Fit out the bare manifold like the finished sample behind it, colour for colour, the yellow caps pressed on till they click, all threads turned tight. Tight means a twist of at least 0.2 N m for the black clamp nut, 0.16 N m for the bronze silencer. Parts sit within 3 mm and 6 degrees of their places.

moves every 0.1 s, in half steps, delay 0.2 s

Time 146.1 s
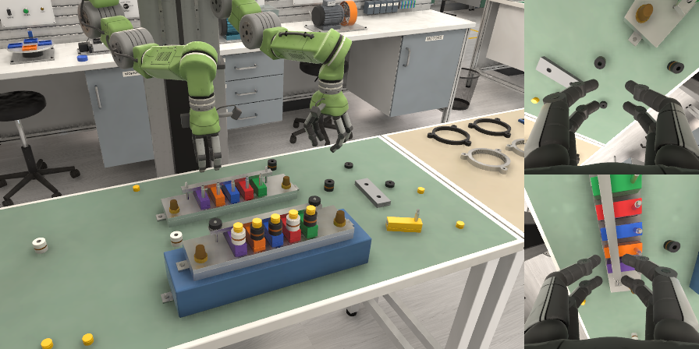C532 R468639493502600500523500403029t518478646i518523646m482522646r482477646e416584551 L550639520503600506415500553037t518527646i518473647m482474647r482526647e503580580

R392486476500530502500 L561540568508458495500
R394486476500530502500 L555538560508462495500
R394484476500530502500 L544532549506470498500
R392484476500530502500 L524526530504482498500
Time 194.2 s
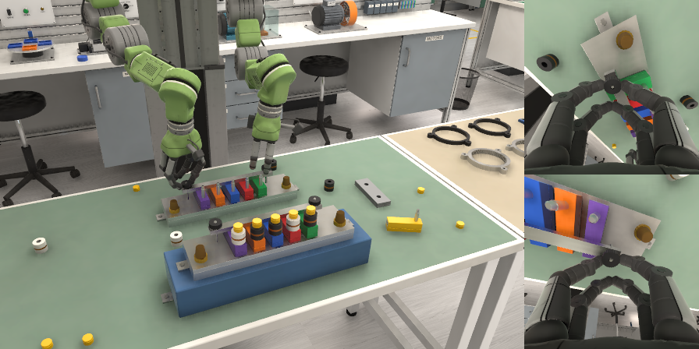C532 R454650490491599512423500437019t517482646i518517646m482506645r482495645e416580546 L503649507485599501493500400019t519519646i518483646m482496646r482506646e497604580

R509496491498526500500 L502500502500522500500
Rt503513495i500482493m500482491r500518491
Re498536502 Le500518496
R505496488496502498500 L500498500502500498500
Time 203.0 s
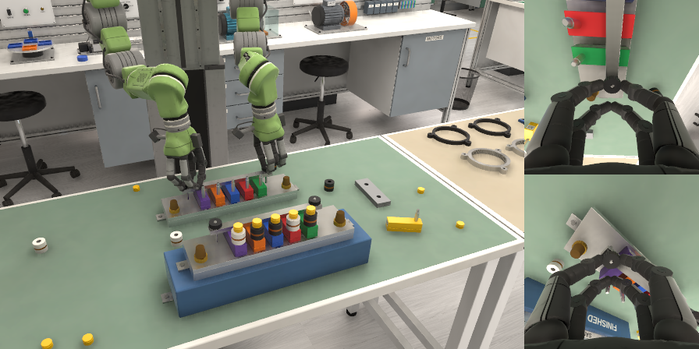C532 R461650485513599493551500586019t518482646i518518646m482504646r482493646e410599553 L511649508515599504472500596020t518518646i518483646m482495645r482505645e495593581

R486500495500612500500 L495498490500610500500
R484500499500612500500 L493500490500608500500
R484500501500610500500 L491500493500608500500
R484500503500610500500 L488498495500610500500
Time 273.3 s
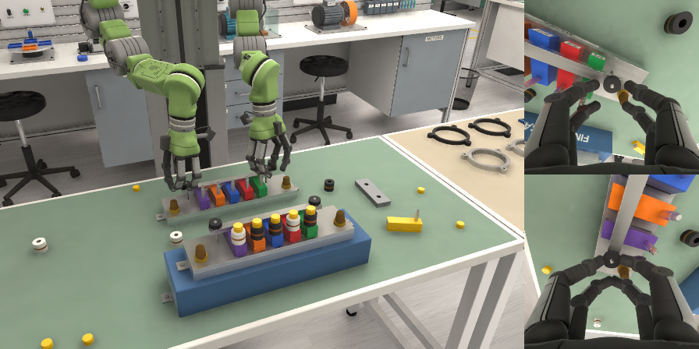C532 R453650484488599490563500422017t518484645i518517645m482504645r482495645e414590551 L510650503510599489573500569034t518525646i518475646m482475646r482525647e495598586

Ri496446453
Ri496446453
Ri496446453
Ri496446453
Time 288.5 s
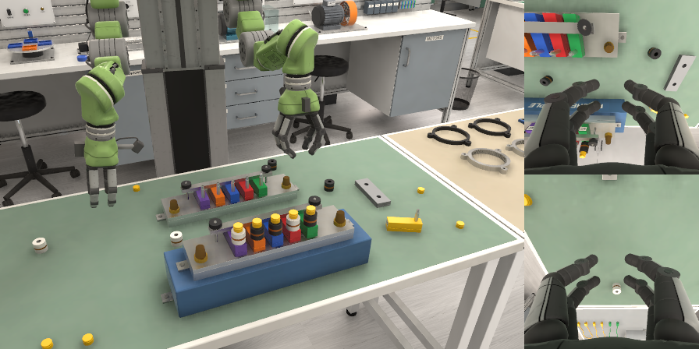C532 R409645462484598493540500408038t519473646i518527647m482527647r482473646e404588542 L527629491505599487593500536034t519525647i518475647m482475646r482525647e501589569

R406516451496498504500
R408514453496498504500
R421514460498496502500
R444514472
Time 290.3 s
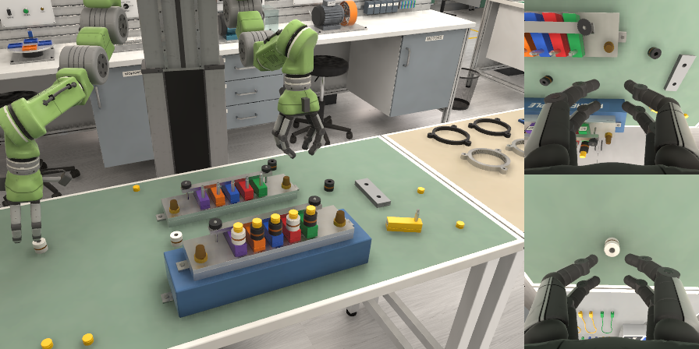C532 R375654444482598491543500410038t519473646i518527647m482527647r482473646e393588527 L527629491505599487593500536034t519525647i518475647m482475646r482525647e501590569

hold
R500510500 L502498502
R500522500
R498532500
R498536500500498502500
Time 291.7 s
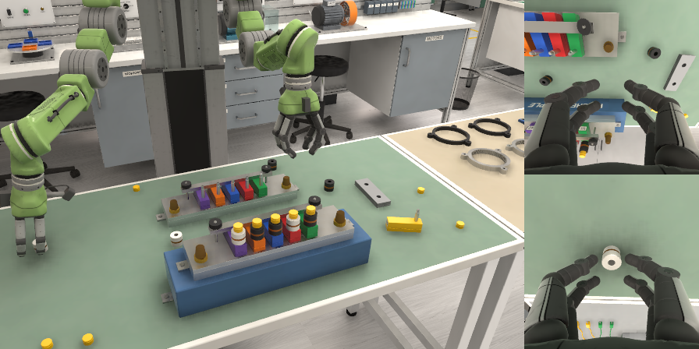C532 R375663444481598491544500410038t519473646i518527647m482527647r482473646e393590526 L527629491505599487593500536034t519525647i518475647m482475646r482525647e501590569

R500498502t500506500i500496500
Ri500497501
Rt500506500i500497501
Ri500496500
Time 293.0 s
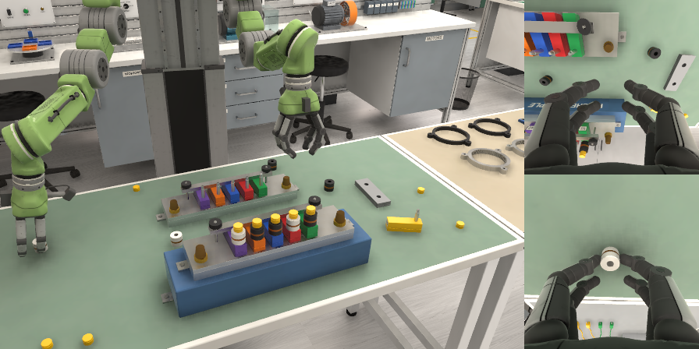C532 R375663444481598491544500410023t518479647i518518647m482527647r482473646e393590526 L527629491505599487593500536034t519525647i518475647m482475646r482525647e501590569

R500484502t501507497
R506468506
R533460514
R564460525500496500500 L500500504
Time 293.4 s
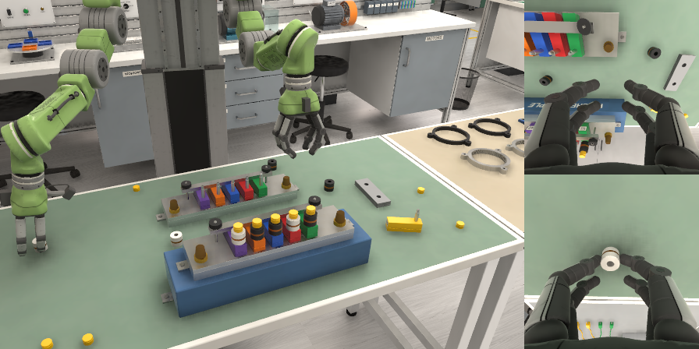C532 R376663444482598490544499410022t518480647i518518647m482527647r482473646e393590527 L527629491505599487593500536034t519525647i518475647m482475646r482525647e501590569

R585466532500494500500
R595472537500494500500
R597476537500494500500
R597476537502494500500
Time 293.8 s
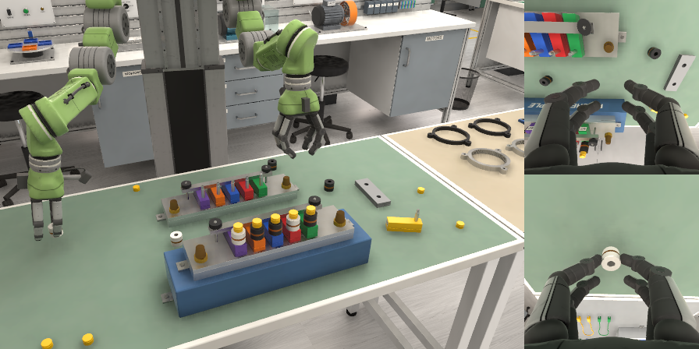C532 R385655448482598489545499411022t519481646i518519648m482527647r482473646e398590533 L527629491505599487593500536034t519525647i518475647m482475646r482525647e501590569

R597476537502496500500
R597476537500496500500
R595478537500494500500
R597478537502494498500
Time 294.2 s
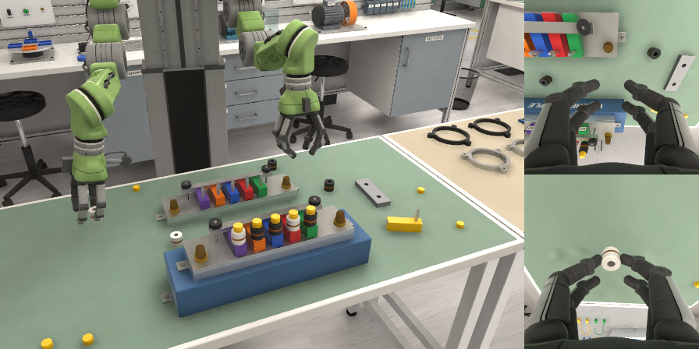C532 R409649456482598489549499413022t519481646i518519648m482527647r482473646e404589539 L527629491505599487593500536034t519525647i518475647m482475646r482525647e501590569

R597476537502494498500
R595476537502494500500
R595476537502494500500
R595476535500494498500
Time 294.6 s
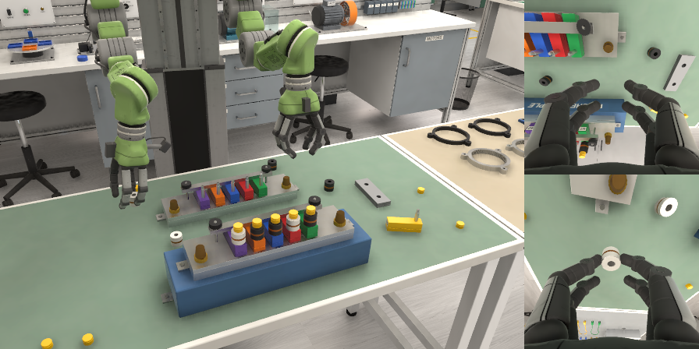C532 R430644464482598488553499415022t519481646i518519648m482527647r482473646e410587543 L527629491505599487593500536034t519525647i518475647m482475646r482525647e501590569

R595478535500494498500
R593476535
R581480532502496500500
R564486527500494500500
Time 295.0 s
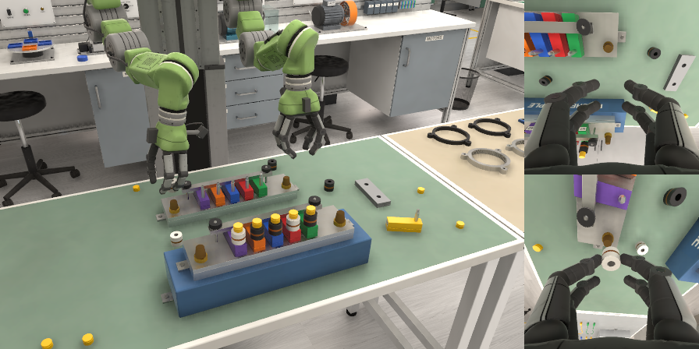C532 R448640470483598487556499417022t519481646i518519648m482527647r482473646e418583543 L527629491505599487593500536034t519525647i518475647m482475646r482525647e501590569

R537500517
R513512507
R500512502
R498504500502500498500
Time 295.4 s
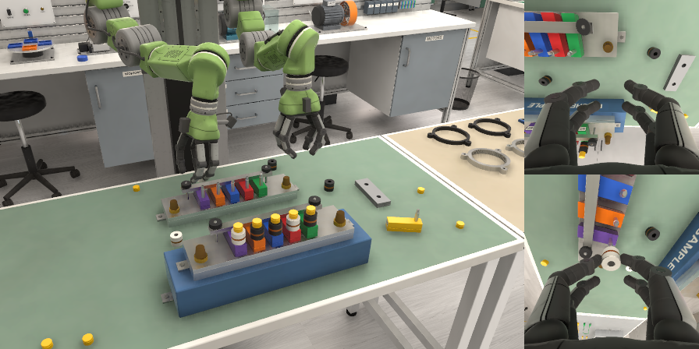C532 R465636477483598486559499420022t519481646i518519648m482527647r482473646e425580543 L527629491505599487593500536034t519525647i518475647m482475646r482525647e501590569

R498500500
Re500520500
hold
hold
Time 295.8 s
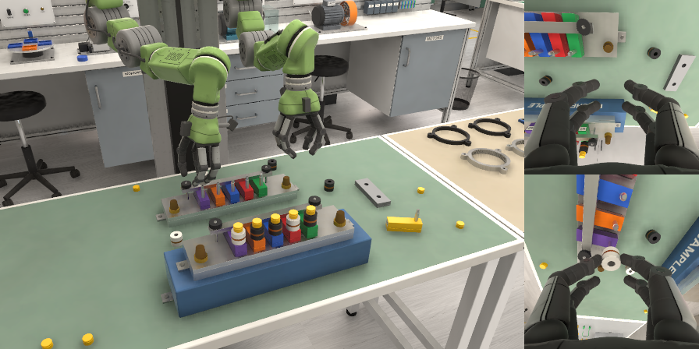C532 R466639477483598487559500420022t519481646i518519648m482527647r482473646e425581542 L527629491505599487593500536034t519525647i518475647m482475646r482525647e501590569

hold
hold
R496500502
R494500502
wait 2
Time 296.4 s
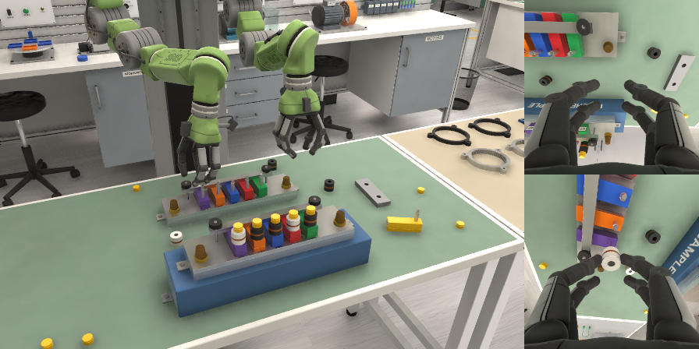C532 R466639477483598487559500420022t519481646i518519648m482527647r482473646e425582542 L527629491505599487593500536034t519525647i518475647m482475646r482525647e501590569

hold
R496502502
R494506502
R496508502
R498506502
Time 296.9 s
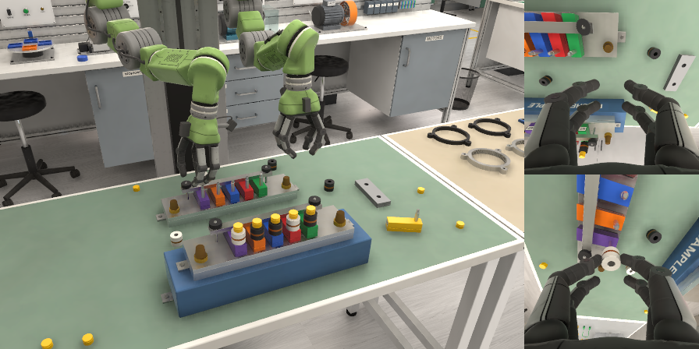C532 R465639477483598487559500420022t519481646i518519648m482527647r482473646e424582543 L527629491505599487593500536034t519525647i518475647m482475646r482525647e501590569

R498506502
R498508502
R498512502
R498514502
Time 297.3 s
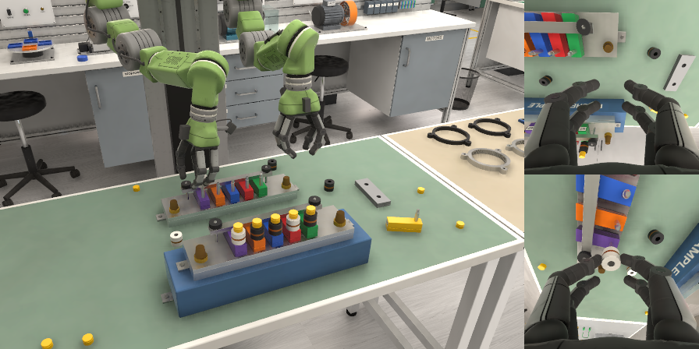C532 R465641477483598487559500420022t519481646i518519648m482527647r482473646e424583543 L527629491505599487593500536034t519525647i518475647m482475646r482525647e501590569

R498516502
R498516502
R498522502t500500501i500495499
R498518500t499499501i500493498
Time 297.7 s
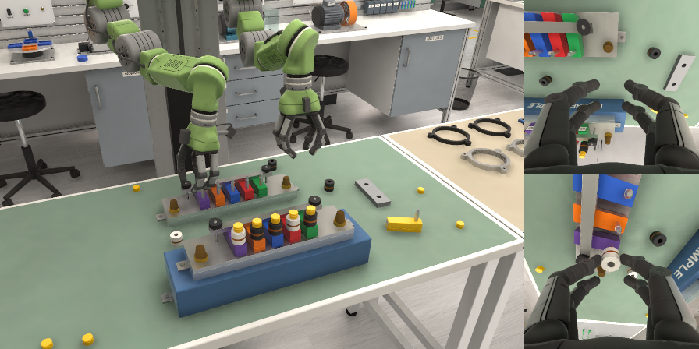C532 R465644477483598487559500420022t519481646i518518648m482527647r482473646e424584543 L527629491505599487593500536034t519525647i518475647m482475646r482525647e501590569

R498514502
R496512502t499501500i500493498
R496510502t500503499
R496506502t500504498
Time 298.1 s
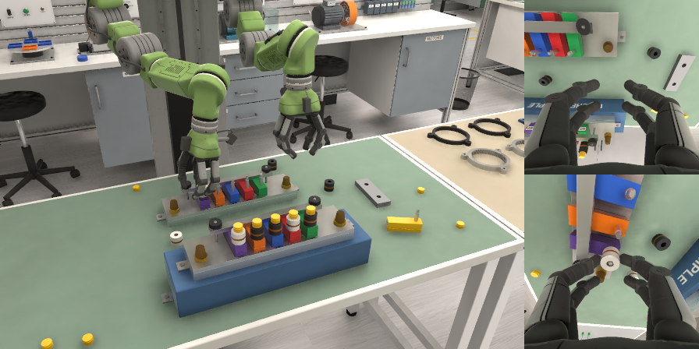C532 R465648477483598487559500420023t518479647i518518648m482527647r482473646e424586543 L527629491505599487593500536034t519525647i518475647m482475646r482525647e501590569

R496504502
hold
hold
hold
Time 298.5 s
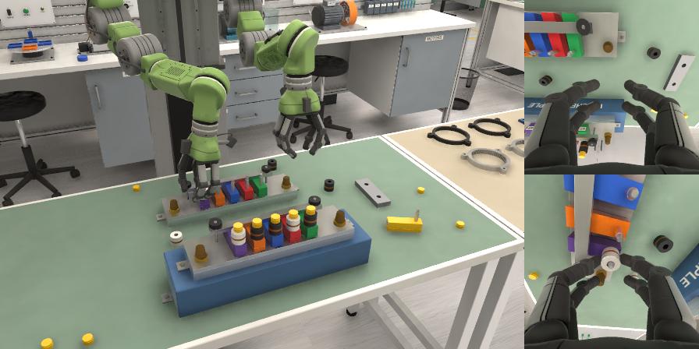C532 R465650477483598487559500419022t518480647i518518648m482527647r482473646e424586543 L527629491505599487593500536034t519525647i518475647m482475646r482525647e501590569

Rt500493500i500504500
Rt500494499i500503499
hold
Rt500496500i500504500
Rt500498501i500503501
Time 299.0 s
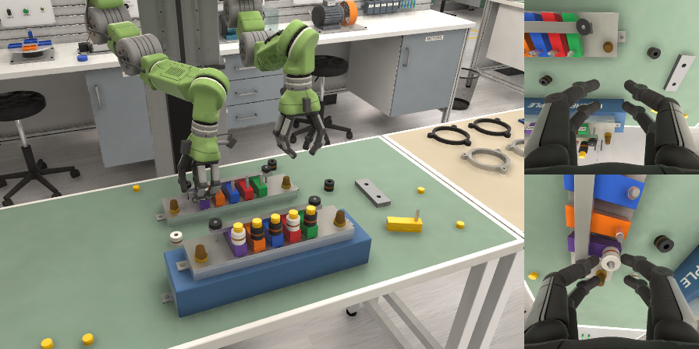C532 R465650477483598487559500420030t518475646i518521647m482527647r482473646e424586543 L527629491505599487593500536034t519525647i518475647m482475646r482525647e501590569

Rt500499501
Ri500501500
hold
Ri500501499
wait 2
R498482502t500502499i500498499m500497499r500502499 L507504508498488500500t500502500i500498500m500498500r500502500
R496462502t500506499i500492498m500491498r500508498 L519514515498474498500
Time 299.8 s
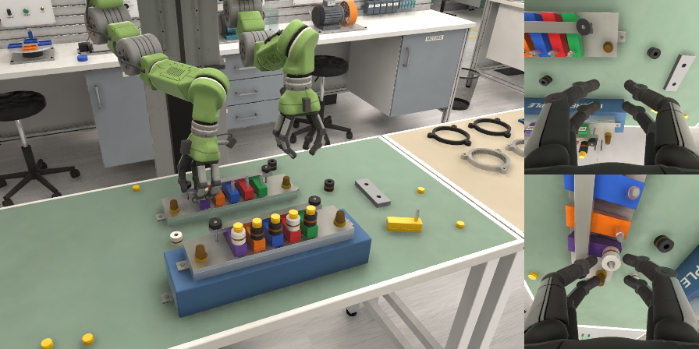C532 R465650477483598487559500420036t518473647i518524647m482527647r482473646e424586543 L527629491505599487593500536034t519525647i518475647m482475646r482525647e501590569

R482438501498504500500t500502500i500498500m500497500r500502500 L538528525498456498500r500502500
R460424503500510502500t500505499i500494498m500493498r500507499 L555540534496438498500
R428440503500516502500t500499501i500505501m500504501r500497501 L563548541496428496500
R402466501500522500500r500497501 L563550543498424496500
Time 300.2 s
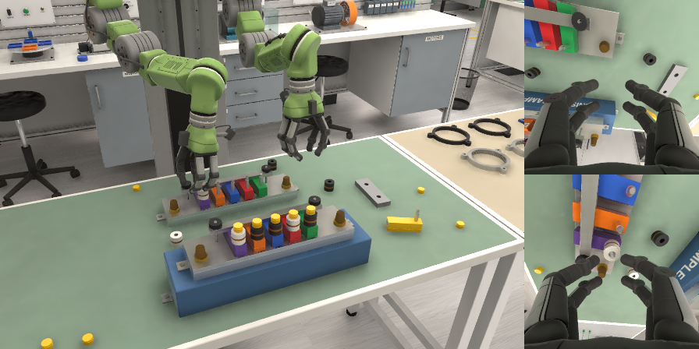C532 R463643477483598487559499419027t518476646i518520646m482521646r482478645e423584544 L532632494508599487585500553038t519527647i518473647m482474647r482526647e501591572

R388480502502526500500 L561548544498422494500
R384480501502528500500 L559548542498424494500
R386482500500528502500 L551544536500436494500
R390482502500526502500 L538538529500452496500
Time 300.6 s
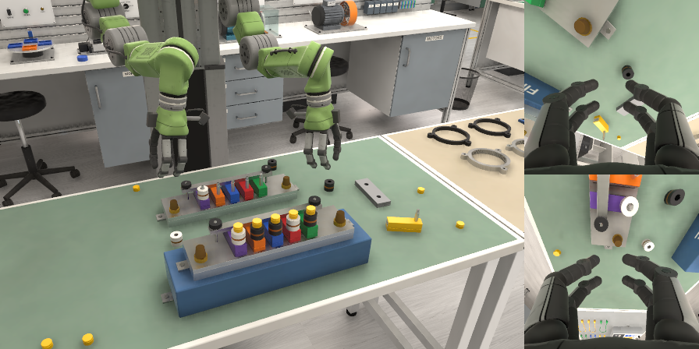C532 R445633477482598490546499411032t518476647i518524647m482524646r482476646e414582548 L546643503516598492544500590038t519527647i518473647m482473647r482527647e502594576

R402484503500524502500 L521528518500472498500
R416486502500520502500 L507518508500490498500
R440490502500514502500 L498510502
R462494503500508502500 L498504502
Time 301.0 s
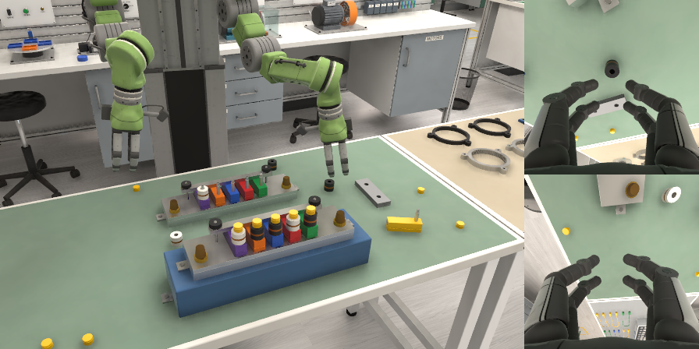C532 R424630477481598493530499405033t518476647i518525647m482525647r482475647e405580552 L555651509520598498509500600038t519527647i518473647m482473647r482527647e503596576

R482496501500504502500
hold
hold
hold
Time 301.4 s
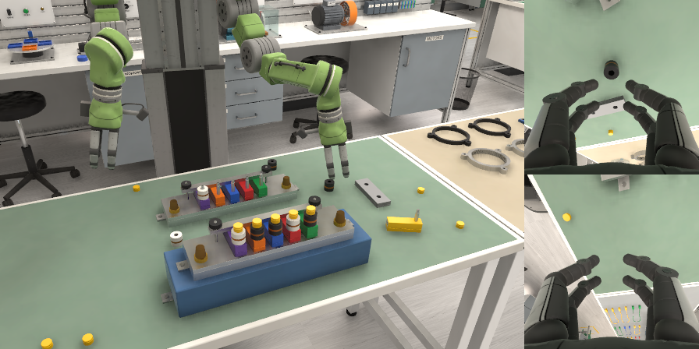C532 R412628478479598495521499402033t518476647i518525647m482525647r482475647e403580554 L555653509521598499507500600038t519527647i518473647m482473647r482527647e503596576

hold
R498500502
L496498500
hold
hold
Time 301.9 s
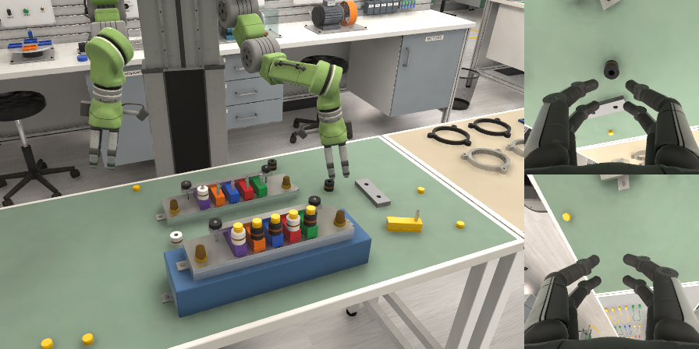C532 R413628477479598495521499402033t518476647i518525647m482525647r482475647e403580553 L555653509521598499507500600038t519527647i518473647m482473647r482527647e503596576

hold
L498510502
L496524500
L496534500
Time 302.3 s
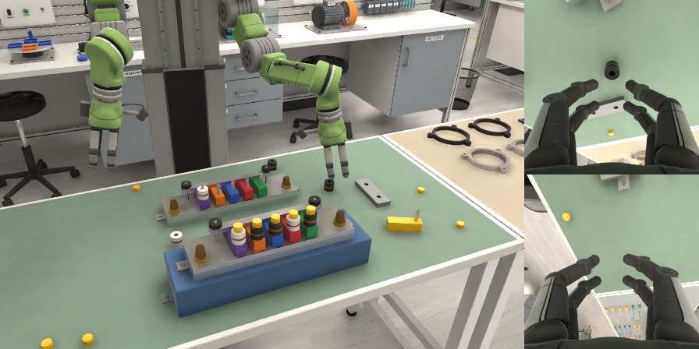C532 R412628477479598495521499402033t518476647i518525647m482525647r482475647e403580553 L555654509521598498507500600038t519527647i518473647m482473647r482527647e503596576

L496536500
L498530500
L498520502
L498510502
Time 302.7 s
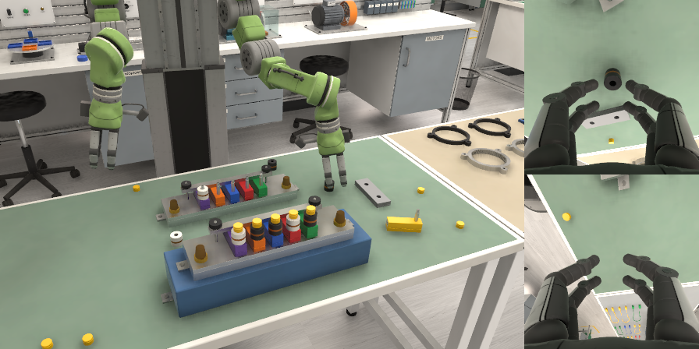C532 R412628477479598495521499402033t518476647i518525647m482525647r482475647e403580553 L554660509521598499507500600038t519527647i518473647m482473647r482527647e503598576

hold
Re502522494 Le498510502
L500498502
hold
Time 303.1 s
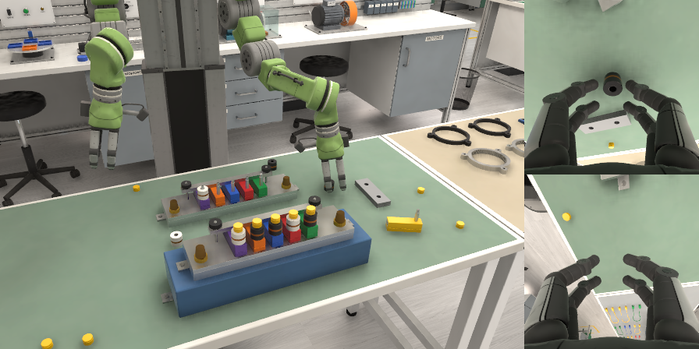C532 R412628477479598495521499402033t518476647i518525647m482525647r482475647e403580553 L554663509521598499507500600038t519527647i518473647m482473647r482527647e503599576

hold
Lt500493500i500504501
Li500503501
Li500503501
Li500504500
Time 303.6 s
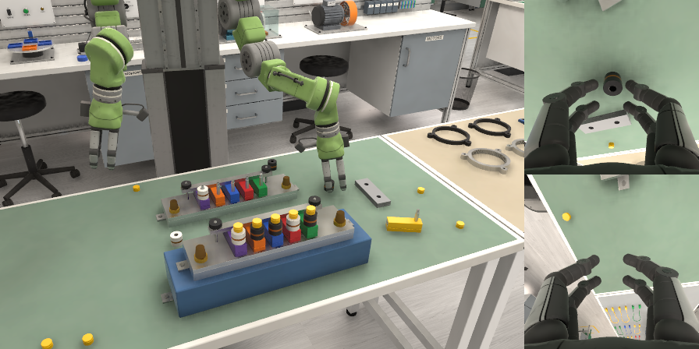C532 R412628477479598495521499402033t518476647i518525647m482525647r482475647e403582553 L554663509521598499507500600037t519526647i518473647m482473647r482527647e503599576

Li500505500
Li500505500
Li500505499
Lt499499500i500506499
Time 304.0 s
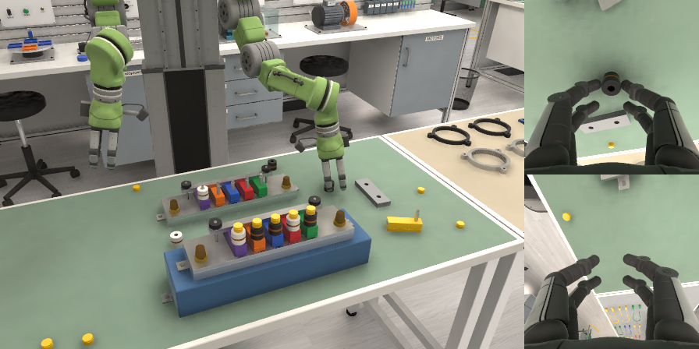C532 R412628477479598495521499402033t518476647i518525647m482525647r482475647e403582553 L554663509521598499507500600026t519520647i518478648m482473647r482527647e503599576

Lt499498500i500506499
Lt499497499
Lt500495499
Lt500494498
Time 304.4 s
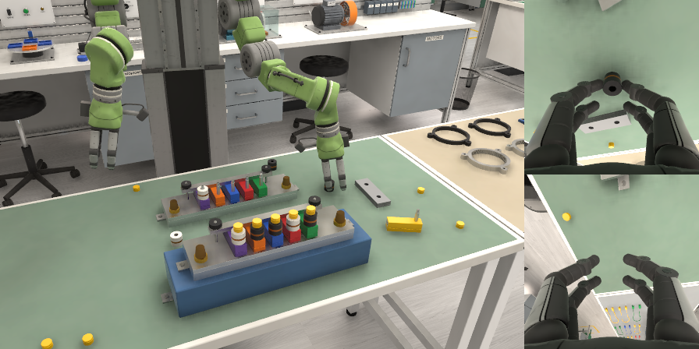C532 R412628477479598495521499402033t518476647i518525647m482525647r482475647e403582553 L554663509521598498507500600024t518521647i518481648m482473647r482527647e503599576

L498496502t501493498
L498482502t501493497
L494468498
L467456490
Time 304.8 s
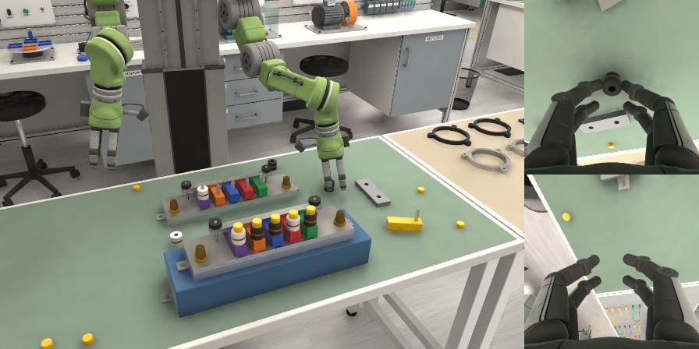C532 R412628477479598495521499402033t518476647i518525647m482525647r482475647e403582553 L554663509521598498507500600023t518519647i518480648m482473647r482527647e503599576

L437448483500498500500
L416448474
L406454471500496500500e484488495
L404458471e485488489
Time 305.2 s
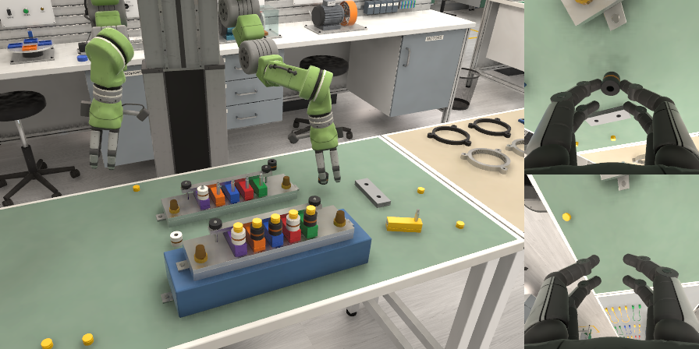C532 R413628477479598495521499402033t518476647i518525647m482525647r482475647e403582553 L548654506521598498507500600023t519518646i518479648m482473647r482527647e501597577

L405458469500496502500
L407456469
L408458471500496502500
L416464474
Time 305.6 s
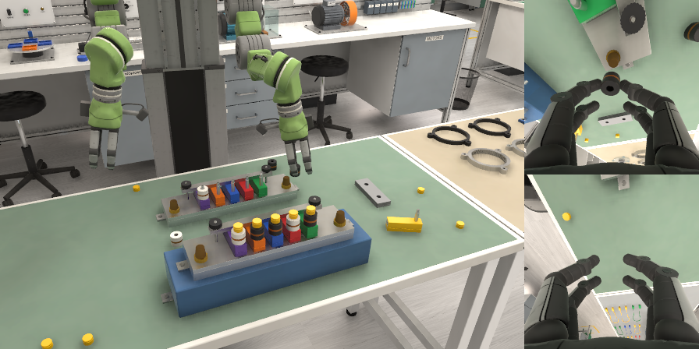C532 R412628477479598495521499402033t518476647i518525647m482525647r482475647e403582553 L530646501522598499505500600023t519518646i518479648m482473647r482527647e498593575

L430472479
L459490487500498502500
L484508495
L496510500
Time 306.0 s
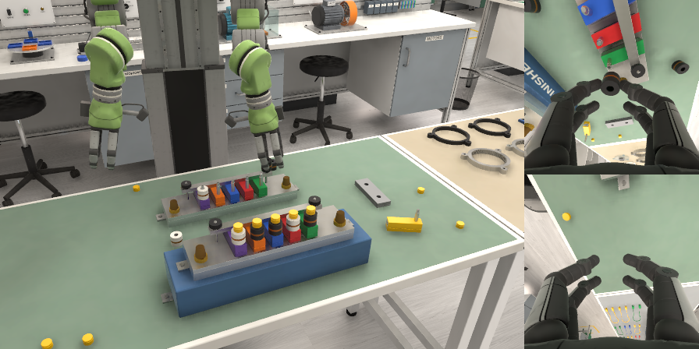C532 R412628477479598495521499402033t518476647i518525647m482525647r482475647e403582553 L510637494521598499502500600023t519518646i518479648m482473647r482527647e494588571

L500506502
hold
hold
hold
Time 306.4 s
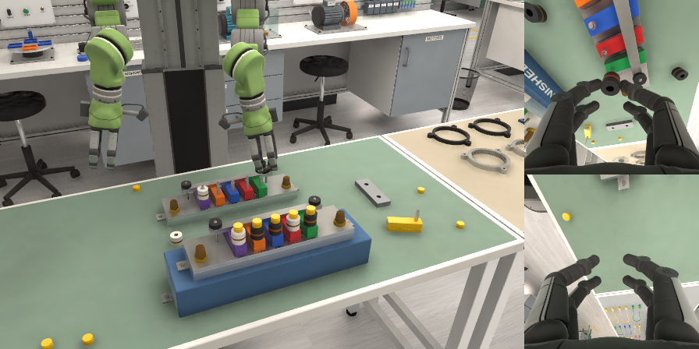C532 R412628477479598495521499402033t518476647i518525647m482525647r482475647e403582553 L507639493521598500502500600023t519518646i518479648m482473647r482527647e494588570

L500502504
L500504504500500498500
L500506504
L500506502
L500506502
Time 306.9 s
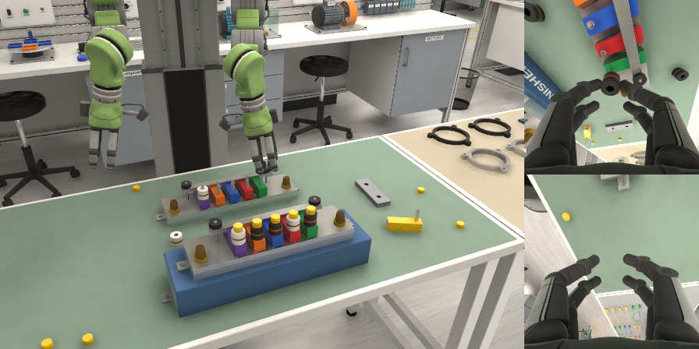C532 R412628477479598495521499402033t518476647i518525647m482525647r482475647e403582553 L508640493521598500502500600023t519518646i518479648m482473647r482527647e494589570

L500508502
L500512504
L500514504
L500516504
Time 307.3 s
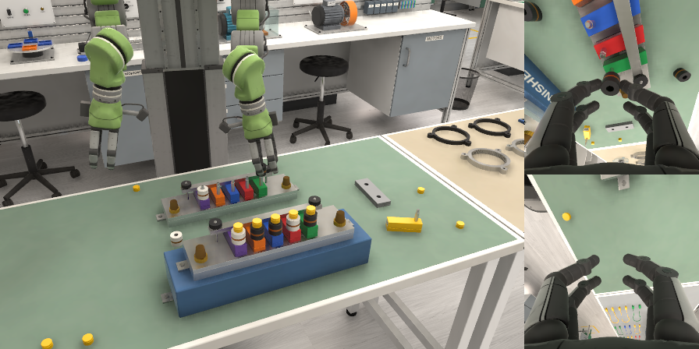C532 R412628477479598495521499402033t518476647i518525647m482525647r482475647e403582553 L508641493522598500502500600023t519518646i518479648m482473647r482527647e494590570

L500516504
L498518502
L498516502
L500514502
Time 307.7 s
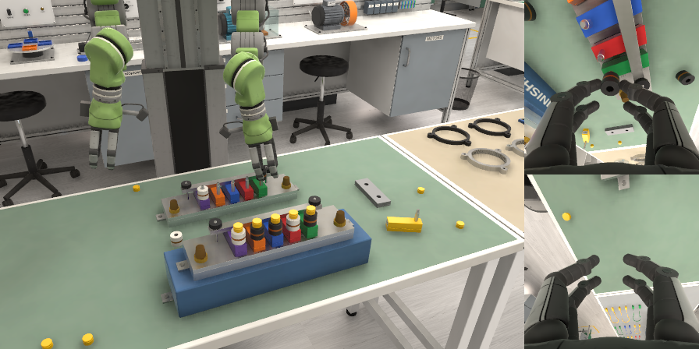C532 R412628477479598495521499402033t518476647i518525647m482525647r482475647e403582553 L508645494522598500502500600023t519517646i518479648m482473647r482527647e494591571

L500512502
L500510502
L498506502
L500504502
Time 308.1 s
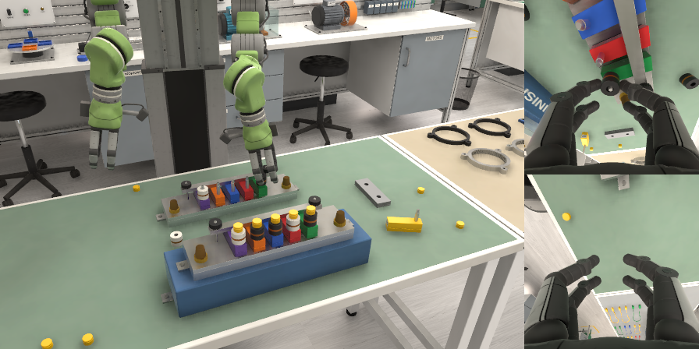C532 R412628477479598495521499402033t518476647i518525647m482525647r482475647e403582553 L508649494522598500501500600023t519517646i518479648m482473647r482527647e494592571

L500502502
hold
hold
Lt500506500i500497500
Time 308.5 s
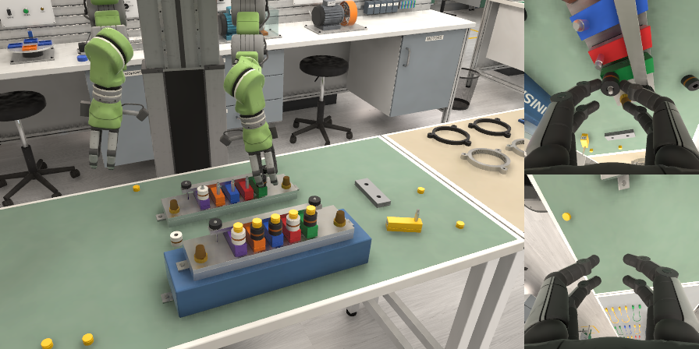C532 R412628477479598495521499402033t518476647i518525647m482525647r482475647e403582553 L508650494522598499502500600023t519517646i518479648m482473647r482527647e494593571

Lt500505499i500496500
Li500496500
Lt500507500i500498500
Lt500505501i500500499
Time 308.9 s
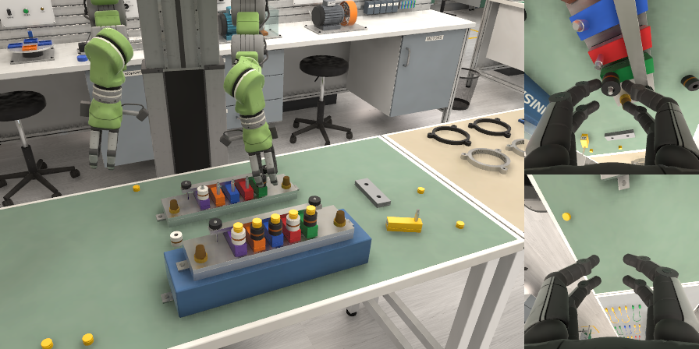C532 R412628477479598495521499402033t518476647i518525647m482525647r482475647e403582553 L508650494522598500502500600029t519522645i518477648m482473647r482527647e494593571

Li500500499
Lt500501501
Li500500499
Li500500499
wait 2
L500500500
L500500496
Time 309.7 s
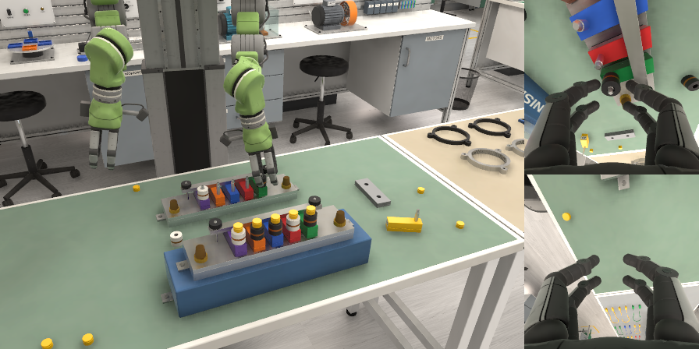C532 R412628477479598495521499402033t518476647i518525647m482525647r482475647e403582553 L508650494522598500502500600035t519527646i518476647m482473647r482527647e494593571

hold
hold
hold
hold
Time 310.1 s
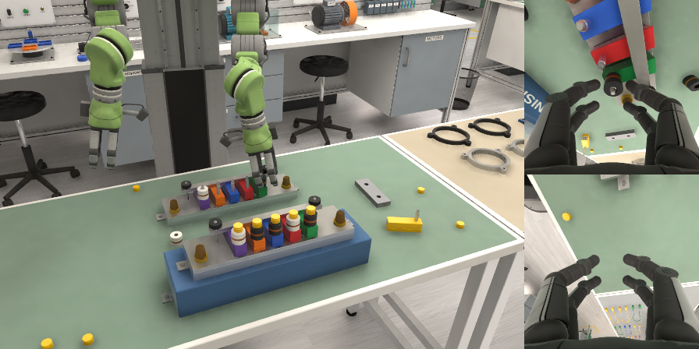C532 R412628477479598495521499402033t518476647i518525647m482525647r482475647e403582553 L508650493522598500502500600036t519527646i518476647m482473647r482527647e494592570

hold
Li500501500m500501500r500498500
Lt499496499i500506498m500507498r500493498
Lt499499500i500499500m500502500r500498500
Lt500498500i500502499m500504499r500496499
L500494502t500500501i500496501m500498501r500502501
L500484502
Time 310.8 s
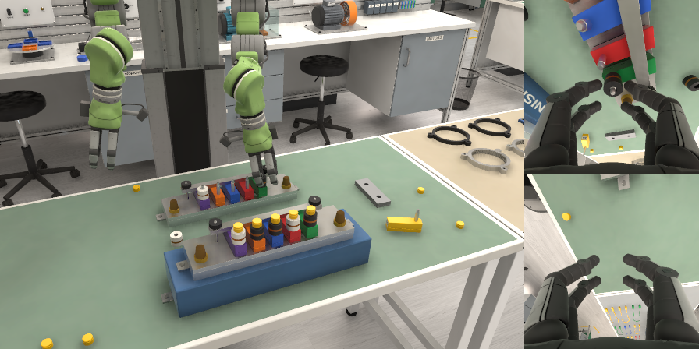C532 R412628477479598495521499402033t518476647i518525647m482525647r482475647e403582553 L508650493522598500502500600030t518525646i518479646m482477646r482523646e494593570

L498474502
L498466502
L500466502r500501500
L500474500
